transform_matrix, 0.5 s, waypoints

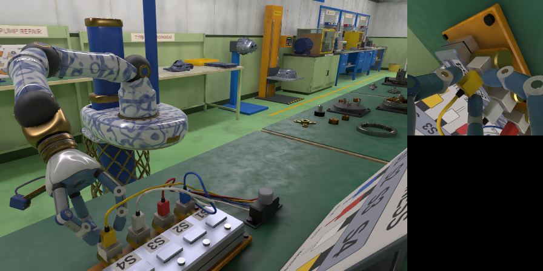R 618 -405 75, 75 7 -66, -39 85 -35, 28, tips 0 -24 146, 15 9 144, -21 12 146. Base. Camera 997 -547 376, -68 65 -34, 69 73 1
matrix: -0.537 -0.385 0.751 0.618 -0.516 0.854 0.069 -0.405 -0.668 -0.350 -0.657 0.075; gripper: 0.028; thumb: 0.000 -0.024 0.146; index: 0.015 0.009 0.144; middle: -0.021 0.012 0.146
base: 0.000 0.000 0.000

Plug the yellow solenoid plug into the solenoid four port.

matrix: -0.558 -0.394 0.731 0.570 -0.514 0.855 0.069 -0.409 -0.652 -0.337 -0.679 0.108; gripper: 0.043; thumb: 0.000 -0.031 0.146; index: 0.026 0.015 0.146; middle: -0.027 0.015 0.146
